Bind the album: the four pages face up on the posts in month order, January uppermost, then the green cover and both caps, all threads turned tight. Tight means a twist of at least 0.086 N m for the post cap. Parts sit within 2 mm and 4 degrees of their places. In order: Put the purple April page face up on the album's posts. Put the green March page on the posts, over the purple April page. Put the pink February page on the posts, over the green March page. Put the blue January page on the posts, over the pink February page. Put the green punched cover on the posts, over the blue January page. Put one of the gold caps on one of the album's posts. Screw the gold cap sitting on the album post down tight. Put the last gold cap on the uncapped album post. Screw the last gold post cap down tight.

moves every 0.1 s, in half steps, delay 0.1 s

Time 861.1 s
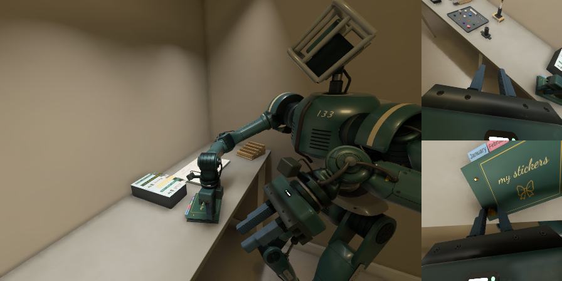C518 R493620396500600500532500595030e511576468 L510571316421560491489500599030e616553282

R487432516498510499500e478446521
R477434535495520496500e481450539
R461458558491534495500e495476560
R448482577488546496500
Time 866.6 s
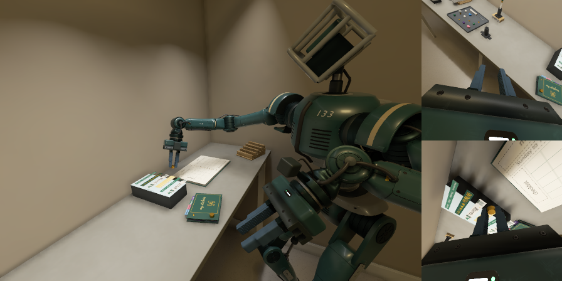C518 R446602461484592464580534550017e522564514 L510571317421560491489500599030e616552282

R521496461515416533500
R521498461515416533500
R521498461516414534500
R522496464516416534500
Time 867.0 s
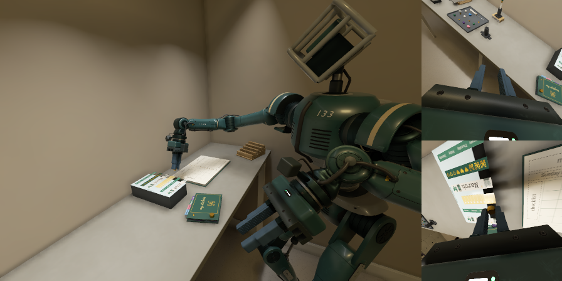C518 R451601453482592465525539589017e522564514 L510571317421560491489500599030e616552282

R522494464516416534500
R522496464518416532500
R521496461519416534500
R521496461519416534500
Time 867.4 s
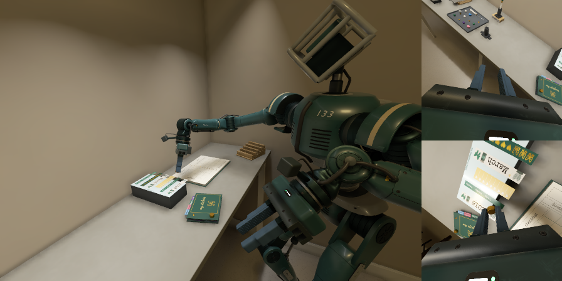C518 R455600445481592466461525589017e521564513 L510571317421560491489500599030e616552282

R523496462519414534500
R522496464519414531500
R522496464519416531500
R521496461520416532500
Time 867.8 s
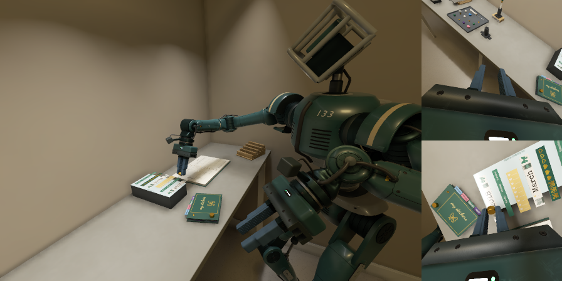C518 R460600437479592467413498549017e519564511 L510571317421560491489500599030e616552282

R523498462520416532500
R522496464520416532500
R522496464522416530500
R520496462522416530500
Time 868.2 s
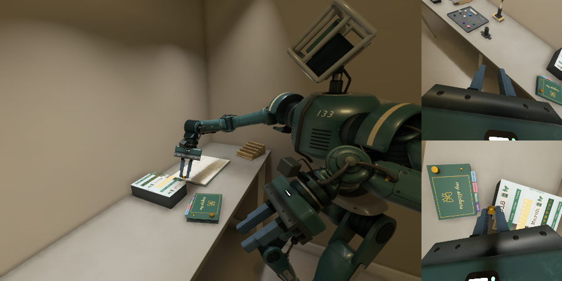C518 R465599429477592468405472488017e517563508 L510571317421560491489500599030e616552282

R520498462522416530500
R523496462522416530500
R522496464522416530500
R522496464523416529500
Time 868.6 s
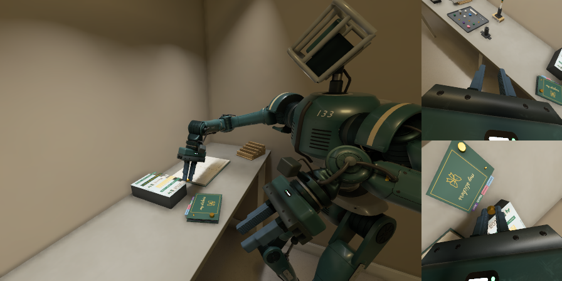C518 R469598421476592469439461431017e514562504 L510571317421560491489500599030e616552282

R523496462525414530500
R523496462525416530500
R522496464523416529500
R519496464523418529500
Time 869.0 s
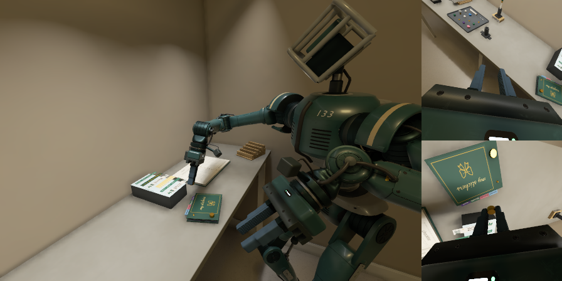C518 R474597413474592470501469405017e511559499 L510571317421560491489500599030e616552282

R518496465524422527500
R518496468521430525500
R517500473518440522500
R507512475513454516500
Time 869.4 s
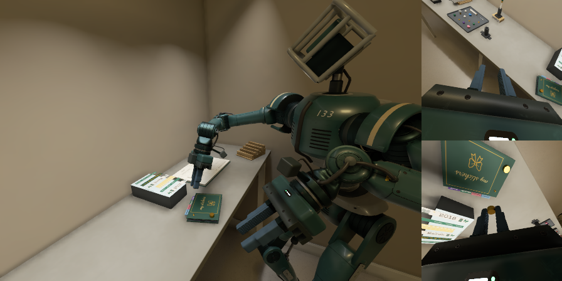C518 R478597405472592471555490417017e509557494 L510571316421560491489500599030e616552282

R500528474510466510500
R492548475505480507500
R486560479502492504500
R484554482
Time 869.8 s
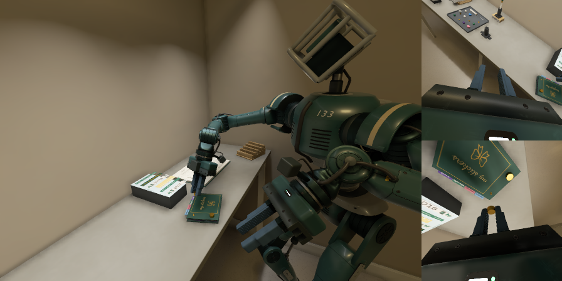C518 R477604400472591470572500431017e508560489 L510571316421560491489500599030e616552282

R486540486500500500500
R492526491
R497514497
R498506499
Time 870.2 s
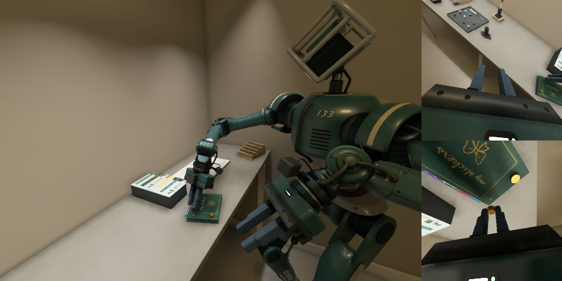C518 R475612398472591471572500431017e508563487 L510571316421560491489500599030e616552282

hold
hold
hold
R502502501
R500506500
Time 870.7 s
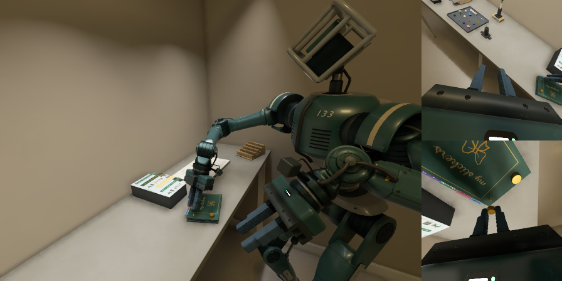C518 R475613397472591470572500431017e508563487 L510571317421560491489500599030e616552282

R500510500
R501510498
R501510498
R500510497
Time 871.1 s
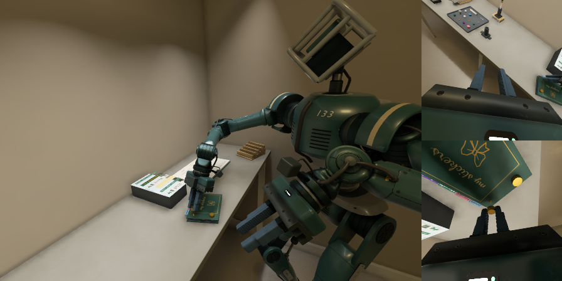C518 R475615397472591470572500431017e508564486 L510571317421560491489500599030e616552282

R498510499
R500510500
R500510500
R500510500
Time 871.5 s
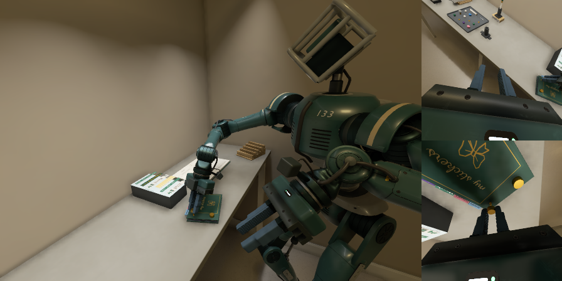C518 R475617397472591470572500431017e509565486 L510571317421560491489500599030e616552282

R500512500
R500512500
R500510500
R500508500
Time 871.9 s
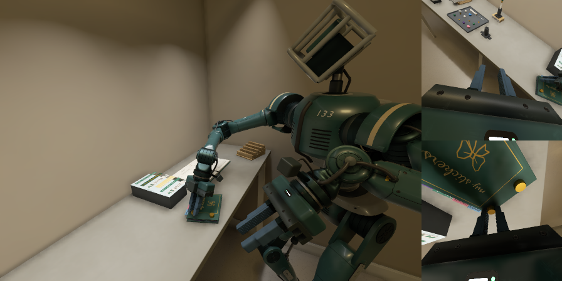C518 R475619397472591470572500431017e509566486 L510571317421560491489500599030e616552282

R502510501
R500512500
R500500500
hold
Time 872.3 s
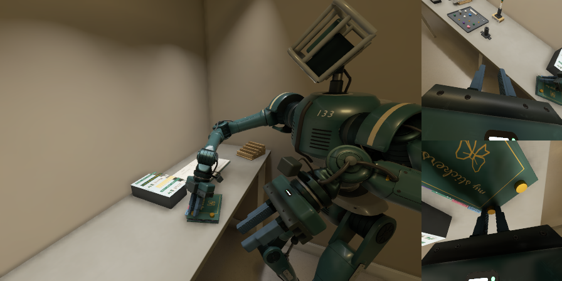C518 R475620397472591470572500431017e509566486 L510571317420560491489500599030e616552282

hold
hold
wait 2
R500500500500500500510
R500500500500500500509
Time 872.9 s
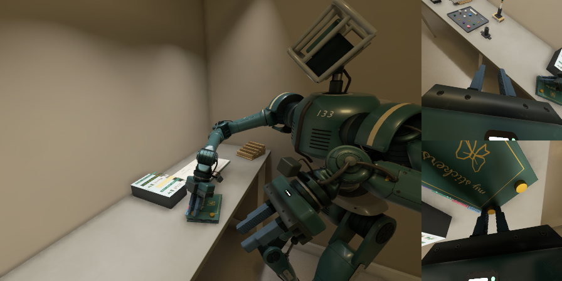C518 R475620397472591470572500431018e509566486 L510571317421560491489500599030e616552282

hold
hold
hold
R499502502512500492500
R499506502527500476500
